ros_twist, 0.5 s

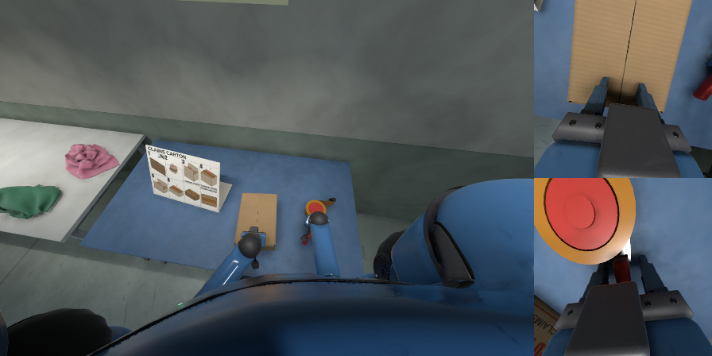R 352 -314 16, 19 -18 -97, -69 -72 0, 56. L 340 -13 121, 41 -11 -90, -27 -96 0, 51. Base. Head -12 56. Camera 98 -14 931, 55 -12 -83, -21 -98 0

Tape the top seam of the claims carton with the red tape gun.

right_twist: {linear: {x: 0.000, y: -0.001, z: -0.001}, angular: {x: -0.01, y: 0.00, z: 0.00}}
right_gripper: {position: 0.001}
left_twist: {linear: {x: 0.000, y: 0.000, z: 0.000}, angular: {x: 0.00, y: 0.00, z: 0.00}}
left_gripper: {position: 0.051}
cmd_vel: {linear: {x: 0.000, y: 0.000}, angular: {z: 0.000}}
head: {pan: 0.00, tilt: 0.00}
